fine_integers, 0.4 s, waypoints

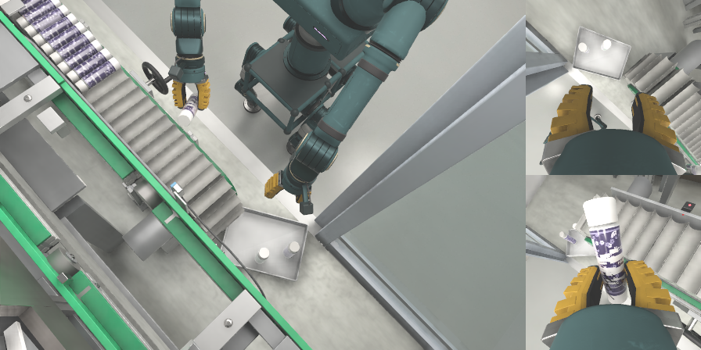R 653 55 407, 42 48 -77, 64 -76 -13, 31. L 644 385 402, 25 1 -97, 64 -75 16, 54. Camera 949 476 1359, -29 -16 -94, -71 69 10
65344,5502,40665,-25255,-8608,-8388,3133,64376,38481,40164,28395,10717,3677,5398

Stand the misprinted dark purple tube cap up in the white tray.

62477,11603,41268,-22444,-10725,-10290,2550,64115,30586,45757,27901,8625,2484,5268
